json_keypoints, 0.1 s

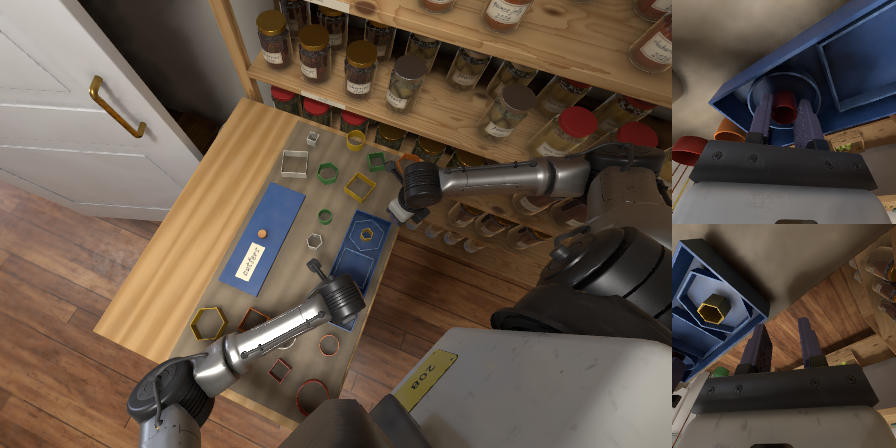R 274 -338 93, 0 0 -100, -8 -100 0, 35. L 220 -68 50, 0 0 -100, -26 -97 0, 29. Base. Camera 199 -35 795, 23 -21 -95, -67 -74 0
{"right": {"points": [274.1, -337.9, 212.8, 276.5, -310.5, 92.8, 272.1, -365.3, 92.7]}, "left": {"points": [220.3, -68.6, 170.4, 214.1, -91.9, 50.3, 226.7, -44.5, 50.5]}, "base": [0.0, 0.0, 0.000]}

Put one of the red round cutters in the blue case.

{"right": {"points": [273.8, -337.9, 212.7, 276.3, -310.6, 92.7, 271.9, -365.5, 92.7]}, "left": {"points": [220.2, -69.3, 169.4, 212.3, -99.7, 49.2, 228.7, -37.8, 49.6]}}
